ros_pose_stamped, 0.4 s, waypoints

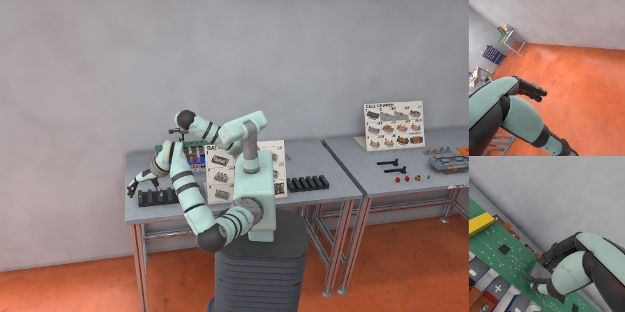R 421 -577 161, 0 0 -100, 22 -98 0, 17, tips 13 23 105, 20 52 106, 5 54 105. L 399 300 456, 0 0 -100, -100 0 0, 81, tips 13 10 103, 18 -89 104, 3 -90 105. Base. Camera 88 1380 1287, 2 -85 -52, -100 -4 4
right_pose: {position: {x: 0.4212, y: -0.5768, z: 0.1606}, orientation: {x: 0.994, y: 0.109, z: 0.000, w: 0.002}}
right_gripper: {position: 0.0173}
right_thumb: {thumb_x: 0.0131, thumb_y: 0.0231, thumb_z: 0.1050}
right_index: {index_x: 0.0201, index_y: 0.0524, index_z: 0.1057}
right_middle: {middle_x: 0.0054, middle_y: 0.0535, middle_z: 0.1051}
left_pose: {position: {x: 0.3994, y: 0.3000, z: 0.4557}, orientation: {x: -0.707, y: 0.708, z: 0.000, w: 0.003}}
left_gripper: {position: 0.0806}
left_thumb: {thumb_x: 0.0127, thumb_y: 0.0103, thumb_z: 0.1033}
left_index: {index_x: 0.0178, index_y: -0.0890, index_z: 0.1043}
left_middle: {middle_x: 0.0034, middle_y: -0.0895, middle_z: 0.1052}
base: {forward: 0.0000, left: 0.0000, turn_left: 0.000}

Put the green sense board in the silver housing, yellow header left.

right_pose: {position: {x: 0.4222, y: -0.5774, z: 0.1562}, orientation: {x: 0.995, y: 0.100, z: 0.011, w: -0.004}}
right_gripper: {position: 0.0023}
right_thumb: {thumb_x: 0.0154, thumb_y: 0.0369, thumb_z: 0.1011}
right_index: {index_x: 0.0186, index_y: 0.0428, index_z: 0.1027}
right_middle: {middle_x: 0.0055, middle_y: 0.0491, middle_z: 0.1032}
left_pose: {position: {x: 0.3994, y: 0.3000, z: 0.4557}, orientation: {x: -0.707, y: 0.708, z: 0.000, w: 0.002}}
base: {forward: 0.0001, left: 0.0000, turn_left: 0.000}
